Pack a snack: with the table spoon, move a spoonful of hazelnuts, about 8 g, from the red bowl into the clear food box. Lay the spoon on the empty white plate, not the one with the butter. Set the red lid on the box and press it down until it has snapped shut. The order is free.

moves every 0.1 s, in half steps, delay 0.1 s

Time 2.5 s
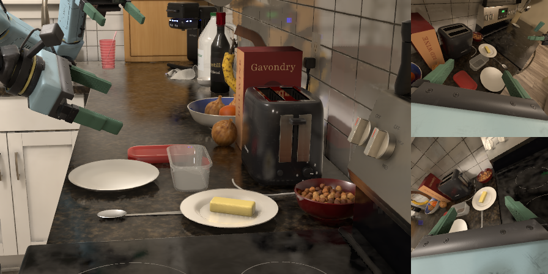C516 R463551477581543539526533409110e366581450 L451530612563546437430498429110e391565682

hold
R500502503499496499500
R504506507497488497494
R506510513496478496500
R507514517493470493497
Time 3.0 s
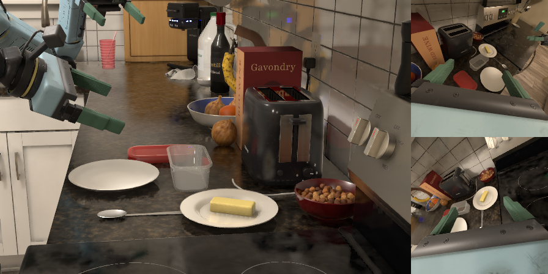C516 R463552478579543544532531411104e366581450 L451529612563546437430498429110e391565682

R507518520493466493500
R507518523492466494496
R507518523491466492500
R506518522492464491496
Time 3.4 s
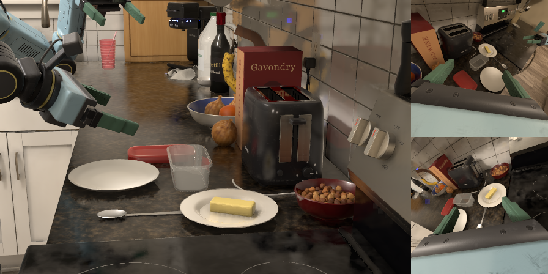C516 R465556482568542560555524420097e368580449 L451529612563546437430498429110e391565682

R507518520493464493500
R507518520492466494496
R506518522491466492500
R504518520492464491497
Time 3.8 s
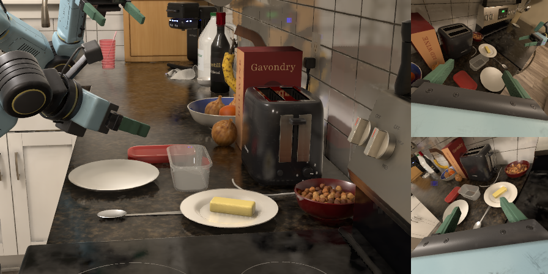C516 R467560488551542575578515439089e375578447 L451530612563546437430498429110e391565682

R506518519493464493500
R506520519492466494496
R505520517492466494500
R505518517492464491496
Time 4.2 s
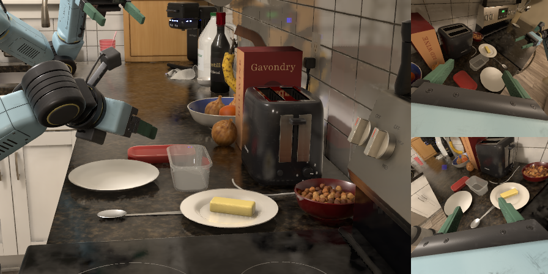C516 R468564491534544583591508458082e381575446 L451530612563546437430498429110e391565682

R505518517492464491500
R505520517491466492497
R505520517492466494500
R505520517493466493496
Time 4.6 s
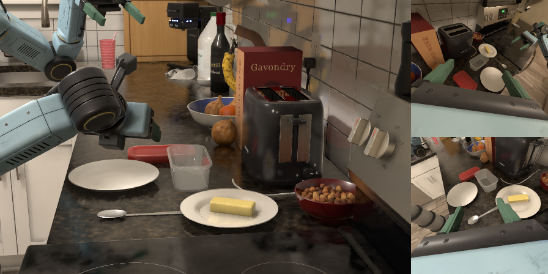C516 R468568495514548586599500483075e391572446 L451530612563546437430498429110e391565682

R505518517492464491500
R505520517491464492496
R506520516491466492500e546478507
R505520514493466493496e544472504
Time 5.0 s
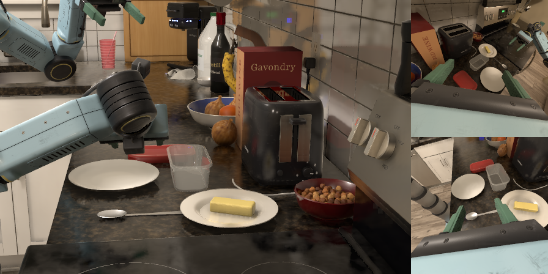C516 R470572498494553585599494510067e401569448 L451530612563546437430498429110e391565682

R503518513493464493500e543470507
R506520513491466492497e545472511
R506522513491466492500e543474513
R505522512492466491496e544478517
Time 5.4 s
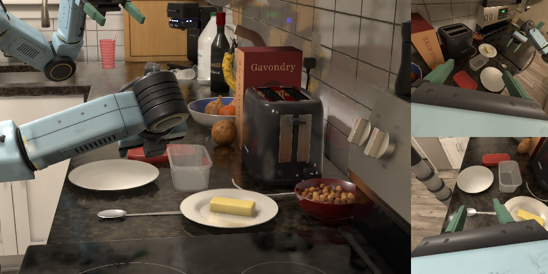C516 R471576501476559577593490536060e411563450 L451530612563546437430498429110e390565682

R505520512492466491500e543476518
R506518513491464492496e544474523
R508520512491464492500e544474525
R508520512492466491497e539478527
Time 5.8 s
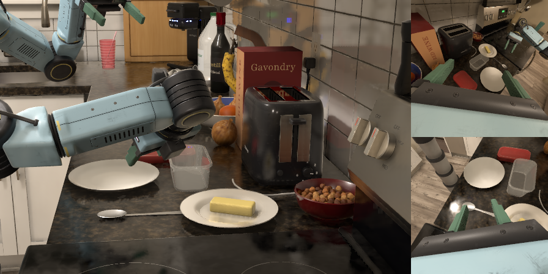C516 R472581504458566563577488563052e422557456 L451530612563546437430498429110e391565682

R506520510492466491500e538478528
R508518509491464492496e538476531
R509520510491464492500e536476532
R509520510493466493496e535476530
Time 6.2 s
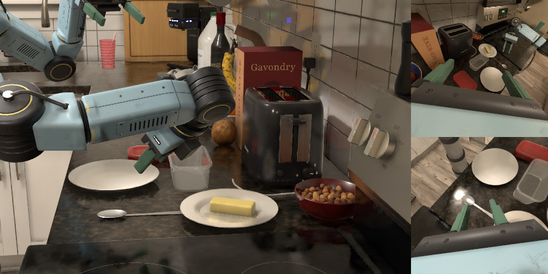C516 R474585506449571549560488580045e428553460 L451530612563546437430498429110e390565682

R509520510493466493500e532474530
R511520509492464491496e532472533
R511520509492464491500e528476534
R511520509491466492497e522480534
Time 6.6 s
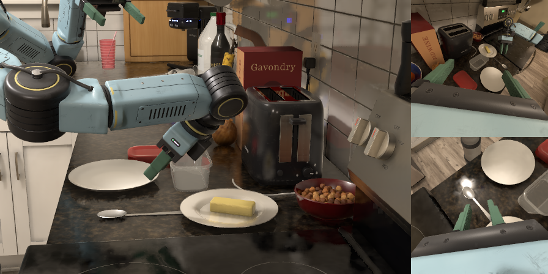C516 R476590508442577528533490594037e437547469 L451529612563546437430498429110e390565682

R511520509491466492500e520484535
R512518508492464491496e522486537
R512518508492464491500e522486537
R512518511492464491500e516486534
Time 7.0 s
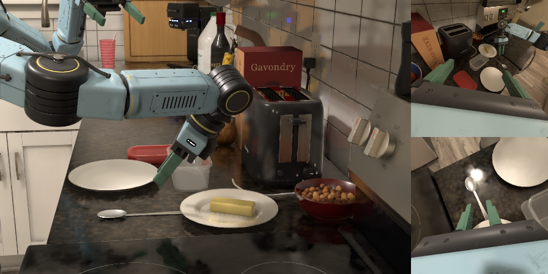C516 R478594510442581510510495599030e441544475 L451530612563546437430498429110e391565682

R511516509493470493500e515486529
R510512505495478494500e510490520
R505508503496486496500e508490512
R501504501499494499497e505494506
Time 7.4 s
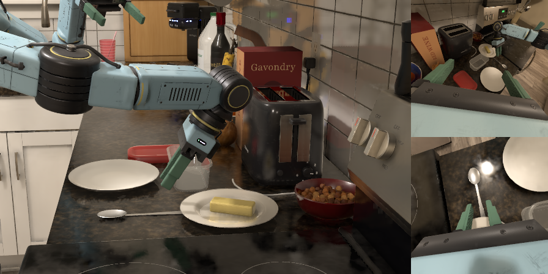C516 R480597511446584495490499599030e444541482 L451530612563546437430498429110e390565682

R501500501500498500497e501500504
hold
hold
hold
R499514499
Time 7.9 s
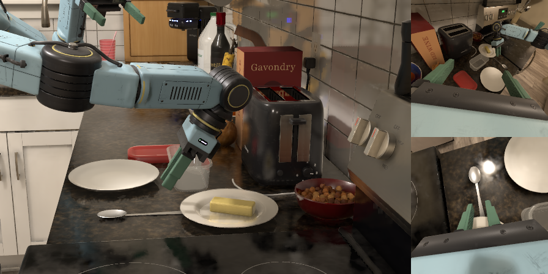C516 R481597512446584493488500599027e444541483 L451530612563546437430498429110e390565682

R496528498e500500500
R495544497500502500500e500506503
R496550496
R495546497
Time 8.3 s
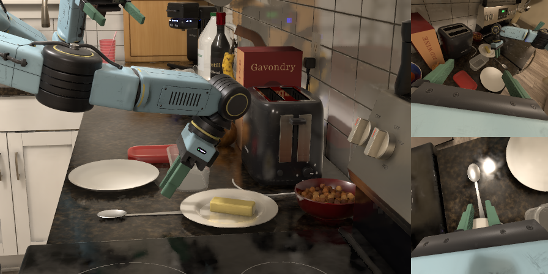C516 R480604511446584494489500599027e444543484 L451529612563546437430498429110e390565682

R495534497
R499518499
hold
hold
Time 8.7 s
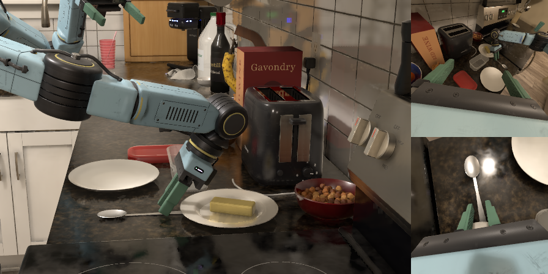C516 R479610511446584494489500599027e443545484 L451530612563546437430498429110e390565682

R500500500
hold
R500504500
R500506500500498500500
R500506500
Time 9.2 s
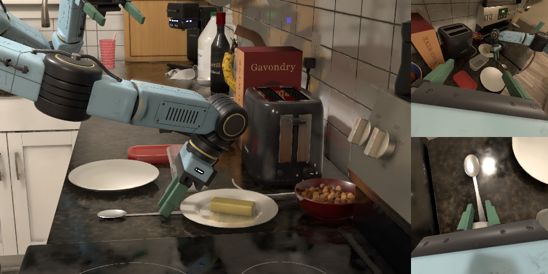C516 R479611511446584494488500599027e443545485 L451530612563546437430498429110e390565682

R500506500
R500508500
R500500500
hold
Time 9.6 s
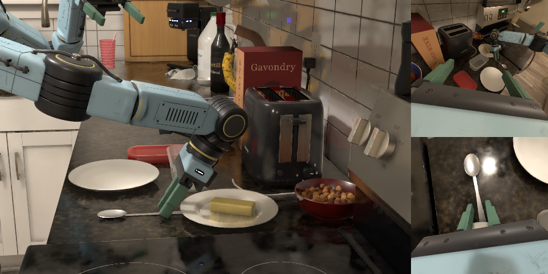C516 R479611511446584493488500599027e444545485 L451529612563546437430498429110e390565682

hold
hold
hold
hold
R500500500500500500473
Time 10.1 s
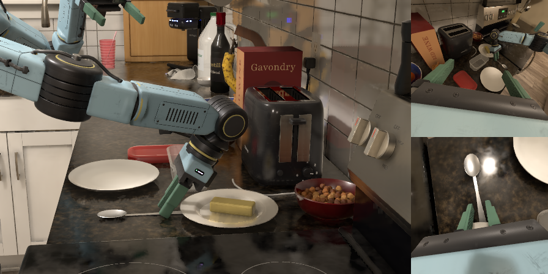C516 R479611511446584493488500599027e443545485 L451530612563546437430498429110e390565682

hold
hold
hold
hold
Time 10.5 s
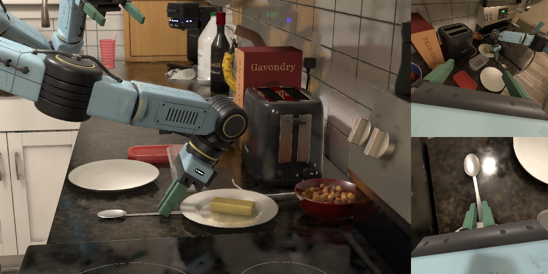C516 R479611511446584493488500599013e443545485 L451530612563546437430498429110e390565682

hold
R489498499
R475496498
R461490495500502500500
R455480494500506500500
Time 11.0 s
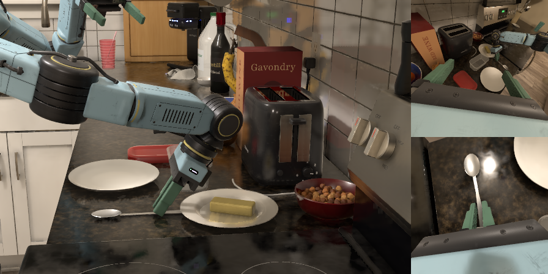C516 R474610510446584493488500599013e441545478 L451530612563546437430498429110e390565682

R469462498500516500500
R486448502500526503500
R500452503500532503500
R504468504501536501500
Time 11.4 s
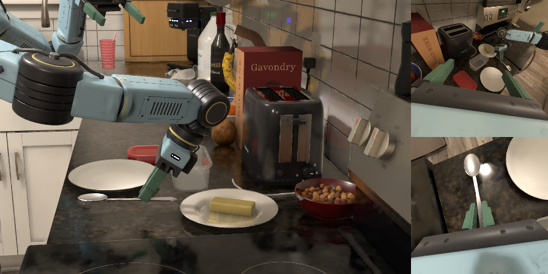C516 R470601510446584502505501600013e438542469 L451530612563546437430498429110e390565682

R505476506500538500500
R507480505500536500500
R507482505500536500500
R505484503501538501500
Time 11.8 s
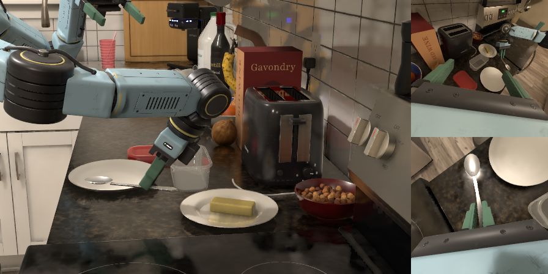C516 R472596511449584517532500595013e436541465 L451530612563546437430498429110e390565682

R505484503501538501500
R508484503500538500500
R510486505500536500500
R510488505500536500500
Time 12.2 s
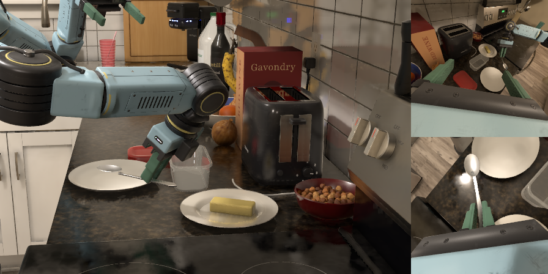C516 R473593512455584531557500582013e433540459 L451530612563546437430498429110e390565682

R511488504500538500500
R513488502500538500500
R513490502501538501500
R514492501500536500500
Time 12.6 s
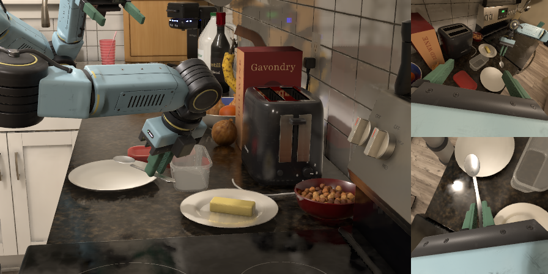C516 R475591513464584541576501565013e430540456 L451529612563546437430498429110e390565682

R517492501500536500500
R517492501501538499500
R517492501501538499500
R518494500500536500500
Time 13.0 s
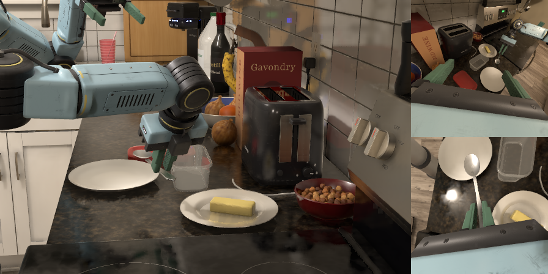C516 R479589513477584550591500541013e426539451 L451530612563546437430498429110e390565682

R521496500500536500500e485490484
R521496500500538500500
R520496498500538500500
R521496497500536500500
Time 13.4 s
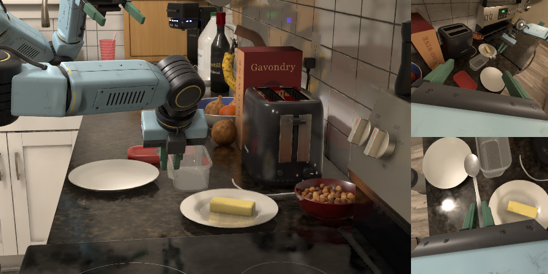C516 R483588513492584554599500514013e423538448 L451530612563546437430498429110e390565682

R524498497501536499500
R524500497501538499500
R524500497500538500500
R526500496500536500500
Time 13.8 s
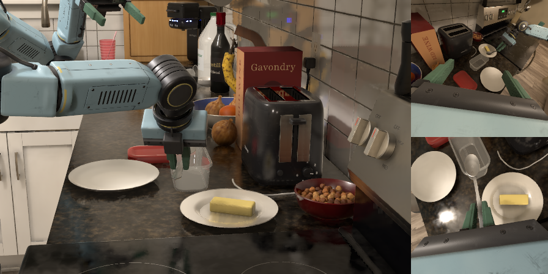C516 R488588512507584554599500486013e421537445 L451530612563546437430498429110e390565682

R529500496500536500500
R530500495500538500500
R531500496500538500500
R533500495500538500500
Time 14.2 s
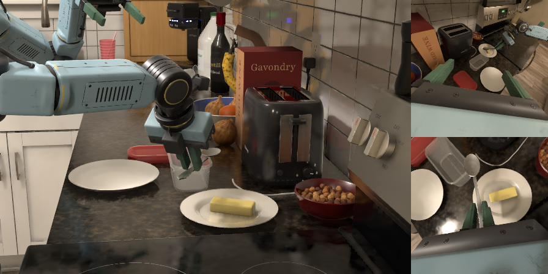C516 R495588511522584550591500459013e420537444 L451530612563546437430498429110e390565682

R534500494499536501500
R539500492499536501500
R543502491500538500500
R546502491500538500500
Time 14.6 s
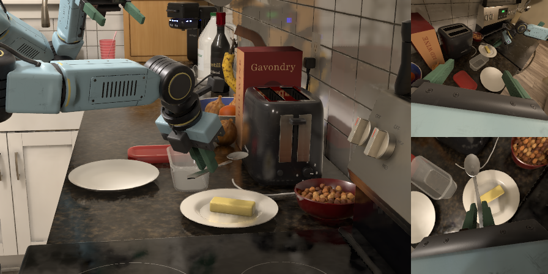C516 R503588510534584542577501436013e422536446 L451530612563546437430498429110e390565682

R549502492499538501500
R555502489499536501500e529494527
R560504487499536501500
R565504486497538503500
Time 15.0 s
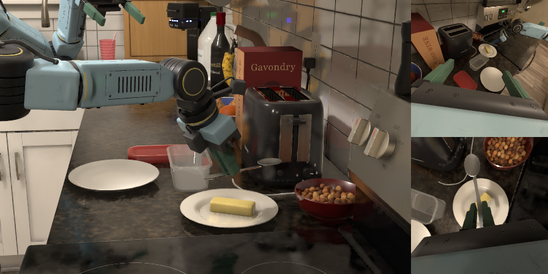C516 R514589508543585530556501417013e427536451 L451530612563546437430498429110e391565682

R567504489497538503500
R567504489499536501500
R555504489499530501500
R537502491499522501500
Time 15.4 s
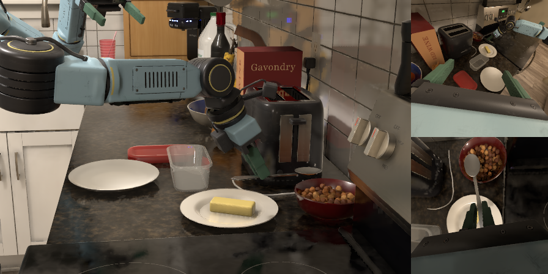C516 R528590505547586517531502405013e435536461 L451530612563546437430498429110e391565682

R519500494
R506500498499504499500
R500500500
hold
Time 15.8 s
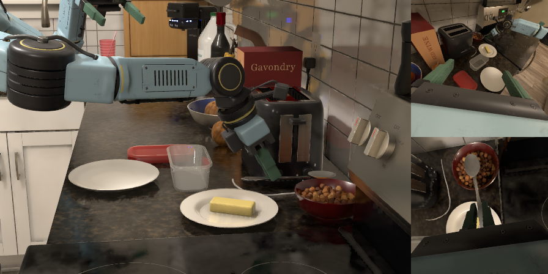C516 R532590504549586512524500403013e438536466 L451529612563546437430498429110e391565682

R501502501
R506506500499498501500
R513514499
R520522498498496504500
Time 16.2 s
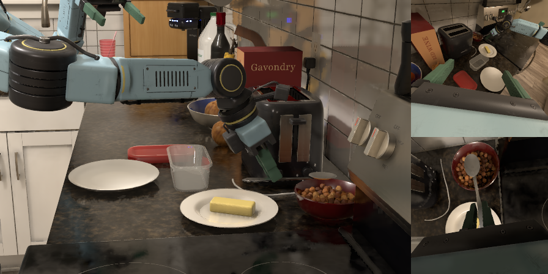C516 R533591504548587512525500403013e439537468 L451530612563546437430498429110e391565682

R523526499497496505500
R521522500498498507500
R517516501498498507500
R510510502498500507500
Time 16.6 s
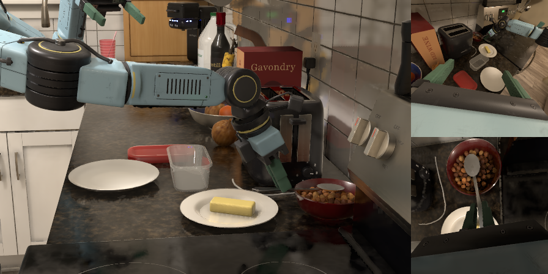C516 R537596504543589512527500404013e442538474 L451530612563546437430498429110e391565682

R504506502497500505500
R503504500
R500502500499500501515
R500500500
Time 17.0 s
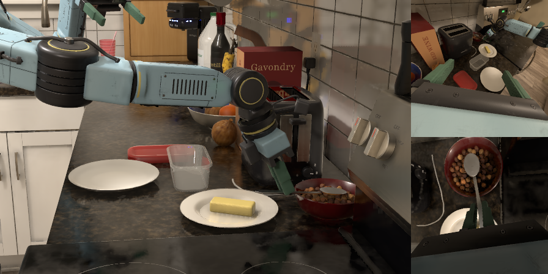C516 R538597504541591511527500404013e444538480 L451529612563546437430498429110e391565682

hold
hold
R500500500501500499500
R500502500503500492500
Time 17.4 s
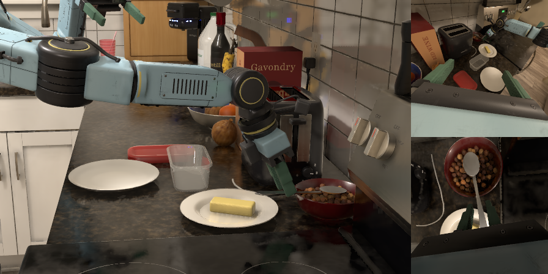C516 R538597504541591511527499404028e444538480 L451530612563546437430498429110e391565682

R500506500505500485500
R499508499507500475500
R500510500509500468500
R499510499511500464500
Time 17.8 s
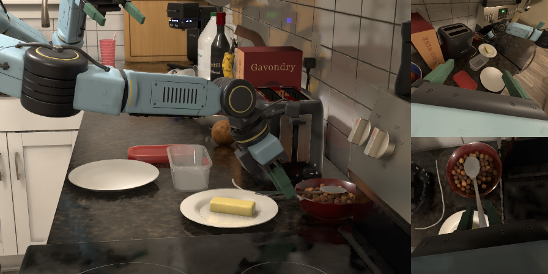C516 R538598504553583514527500404028e441540473 L451530612563546437430498429110e391565682

R499508501511500464500
R499506501509500471500
R499504501506500479500
R499502501504500489500
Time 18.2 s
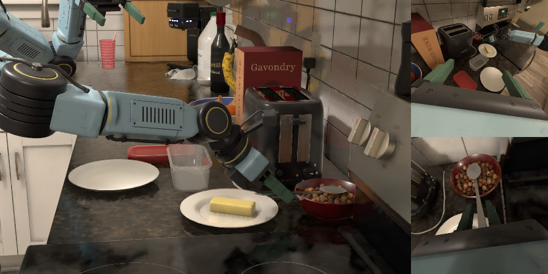C516 R538600504572567519526499404028e433546462 L451530612563546437430498429110e391565682

hold
hold
R501502499500500500472
hold
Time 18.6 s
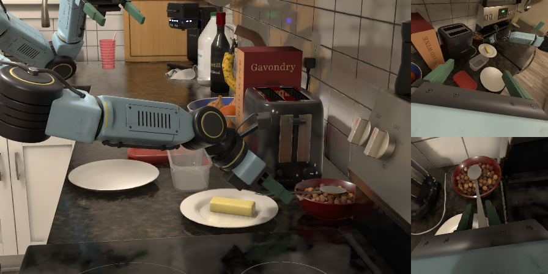C516 R538600504573565520526500404028e432547462 L451530612563546437430498429110e391565682

hold
hold
hold
hold
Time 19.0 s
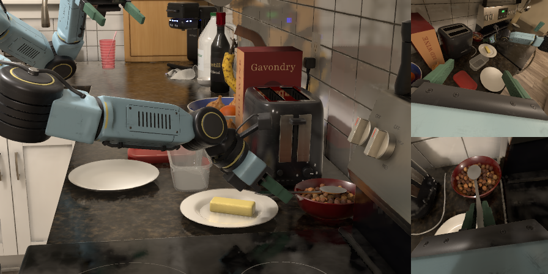C516 R538600504573565520526500404015e433547462 L451530612563546437430498429110e391565682

hold
hold
hold
hold
